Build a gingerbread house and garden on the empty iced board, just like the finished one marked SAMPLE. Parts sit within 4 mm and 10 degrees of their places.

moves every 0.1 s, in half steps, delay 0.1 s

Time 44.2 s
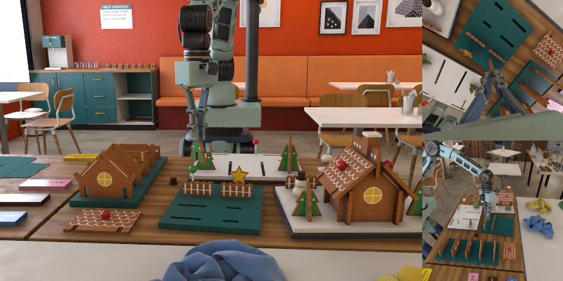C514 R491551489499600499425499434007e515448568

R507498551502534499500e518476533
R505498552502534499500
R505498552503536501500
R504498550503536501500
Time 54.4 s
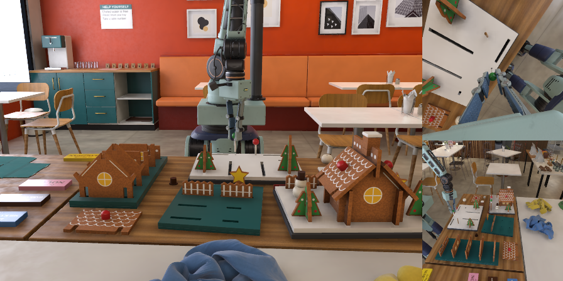C514 R520569562500600501434500575019e527430615

R504508498
R502506499
R500508500
R500512500
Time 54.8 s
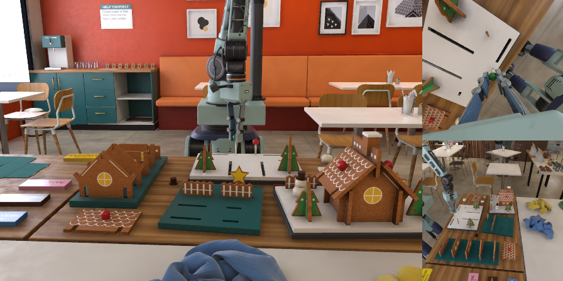C514 R520571562500600501434500575019e529431614

R500516500
R500518500e519508485
Re516506491
hold
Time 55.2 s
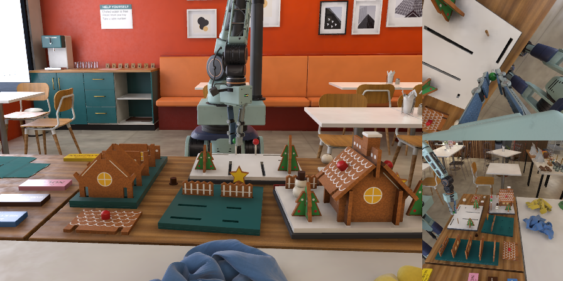C514 R520574562500600501434499575019e532432611

R498502501
hold
R500502500501500502519
hold
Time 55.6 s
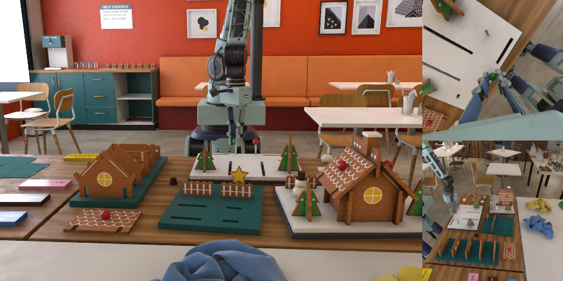C514 R520574562500600500434500575019e532433611

hold
hold
R500494500
R500472500
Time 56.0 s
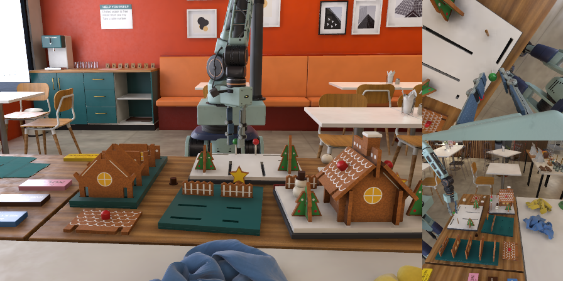C514 R520574562500600501434499575038e533433610

R500448500
R501438502
R501440493500502500487
R499460460500514500500
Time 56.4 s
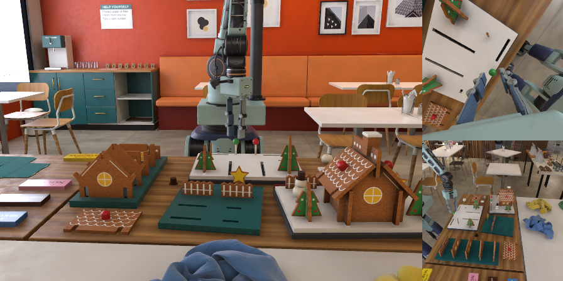C514 R521565562500600500434500575038e525429619

R497482424500526500500
R498500401501532502500
R495508391500536500500
R495510389497538499500
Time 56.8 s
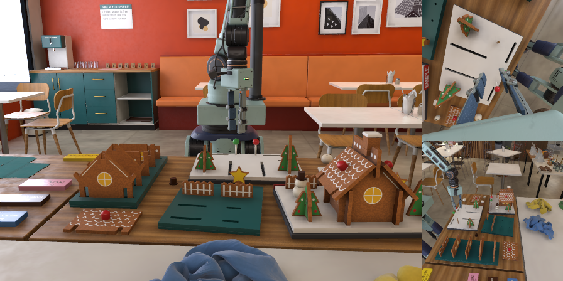C514 R520559548499600501448499585038e532432612

R495510389497538499500
R496510388497538499500
R495510387497538499500
R495510387496538500500
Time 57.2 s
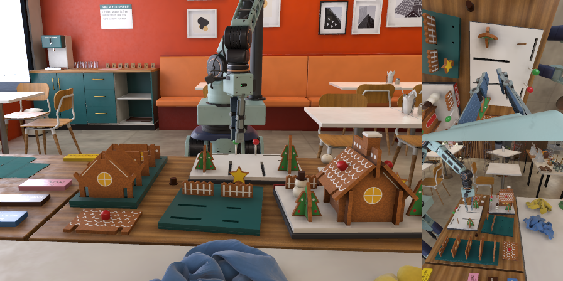C514 R519562520500600502478498597025e544447587

R495510389496538500500
R496508395497536499500
R497508406497534499500e500566436
R497512431497524499500e500552454
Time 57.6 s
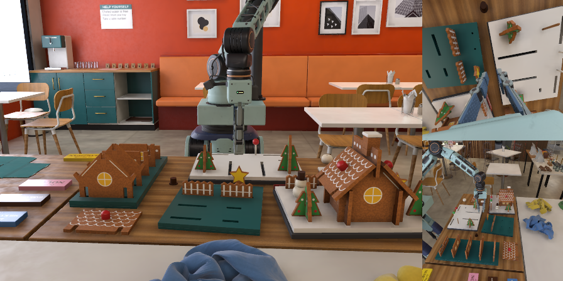C514 R518564499500600501502499600025e545459574

R498512458497514499500
R498506480
R499502494
hold
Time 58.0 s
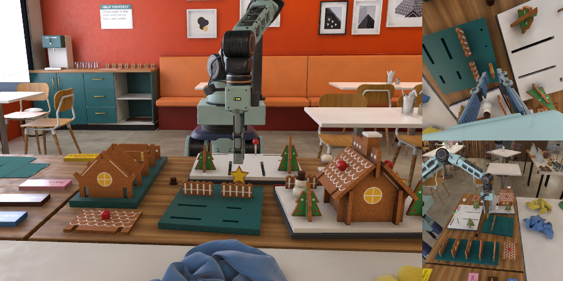C514 R517566489500600501515499599025e544467567

R500498500498500501500
hold
R500502500
R499516498
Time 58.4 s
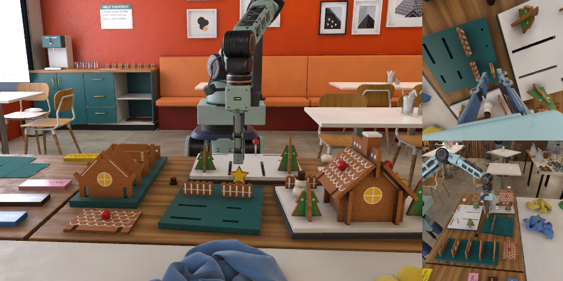C514 R517566489500600500515500599025e545467567

R499532498502502499500
R499542498
R499542498
R500534500
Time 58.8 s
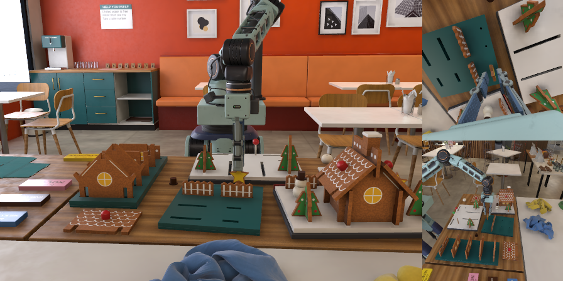C514 R517573488500600501516499599025e544471564

R500524500
R500510500
hold
hold
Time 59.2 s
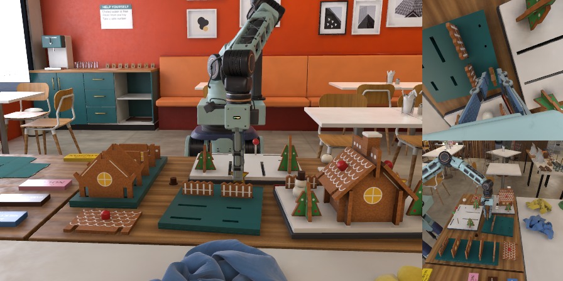C514 R517577489500600501516499599025e544472564

R500500500500500500475
hold
hold
hold
